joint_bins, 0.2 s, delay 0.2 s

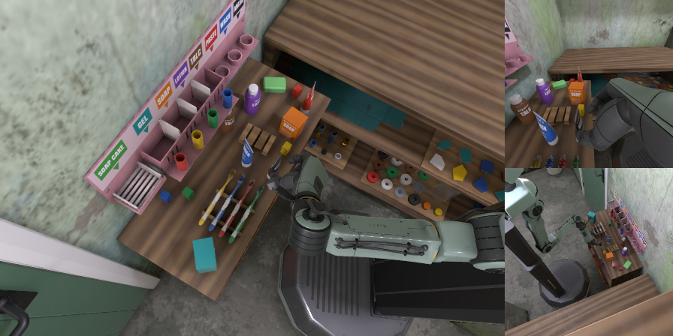R joints -3 -13 104 -50 -95 143, 401 -177 847, 45 -38 -81, -65 -76 0, 26, tips 20 25 149, 20 88 150, 8 53 90, -13 48 80. Torso joints 745. Camera 504 155 1654, -3 -37 -93, -99 -11 7

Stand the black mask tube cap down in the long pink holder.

131 133 110 128 138 137 58 128 128 128 128 128 128 128 128 128 128 128 128 128
